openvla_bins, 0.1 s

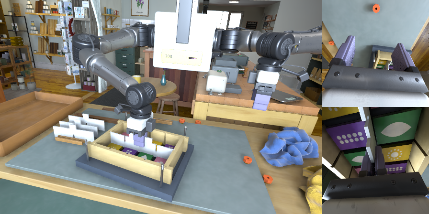R -72 121 660, -6 92 39, 38 -34 86, 5. L 316 -18 610, -6 92 39, -38 34 -86, 77. Base. Camera 454, 6 -92 -39

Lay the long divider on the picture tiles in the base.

128 128 128 128 128 128 53 128 128 128 128 128 128 209 128 128 128
